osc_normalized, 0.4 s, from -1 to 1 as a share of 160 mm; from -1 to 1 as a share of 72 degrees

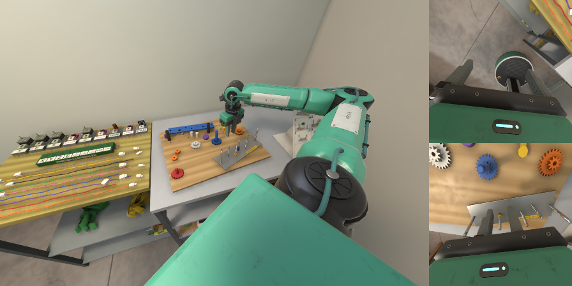R 437 -508 126, 0 0 -100, -12 -99 0, 30. L 535 299 267, 0 0 -100, 0 -100 0, 110. Base. Head -46 44. Camera 111 -60 583, 50 -51 -70, -72 -70 0

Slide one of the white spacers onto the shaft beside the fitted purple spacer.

[0.515, 0.170, 0.018, 0.000, 0.000, 0.000, 0.46, 0.000, 0.000, 0.000, 0.000, 0.000, 0.000, -1.00, 0.000, 0.000, 0.000, 0.000, 0.000]
